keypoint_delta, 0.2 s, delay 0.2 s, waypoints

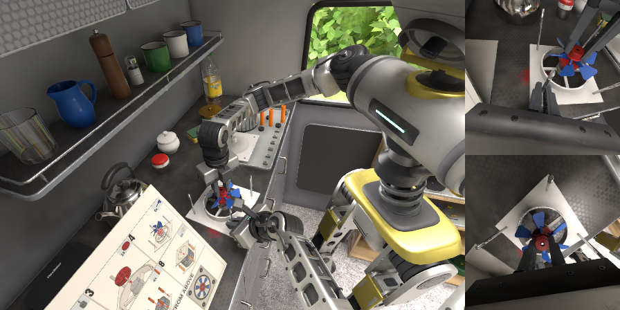R -76 553 469, -1 100 0, 80 1 60, 24. L -47 593 379, -59 64 49, 64 0 77, 6. Base. Camera 1491, -5 66 75, 100 8 0

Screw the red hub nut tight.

R499517502526501510478501490 L498499500498502496505502505 B500500500
